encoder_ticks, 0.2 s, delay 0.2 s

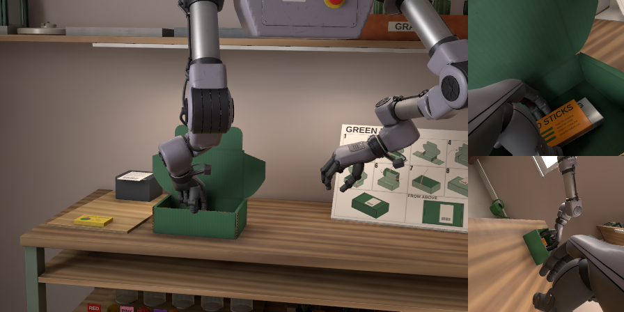R joints -50 15 129 67 -58 -110, 156 -155 134, 40 24 -89, -3 97 25, 26, tips 15 26 124, 22 67 125, 5 67 125, -11 40 66, -27 38 60. L joints -35 -1 109 24 -43 -31, 237 207 34, -4 -10 -99, -94 33 0, 50, tips 14 -13 124, 23 -78 126, 5 -79 126, -12 -43 55, -28 -40 50. Torso joints 623. Base. Camera -1378 348 495, 97 -14 -18, -14 -99 2
1481,2222,3521,2807,1388,798,26,15,26,124,22,67,125,5,67,125,-11,40,66,-27,38,60,1654,2039,3286,2322,1561,1691,50,14,-13,124,23,-78,126,5,-79,126,-12,-43,55,-28,-40,50,623,0,0,2048

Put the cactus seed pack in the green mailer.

1481,2222,3521,2807,1388,798,26,15,27,124,22,67,125,5,67,126,-11,40,67,-27,38,60,1635,2041,3340,2309,1529,1712,63,15,-6,124,25,-87,126,5,-87,126,-12,-42,60,-28,-39,54,623,0,0,2048
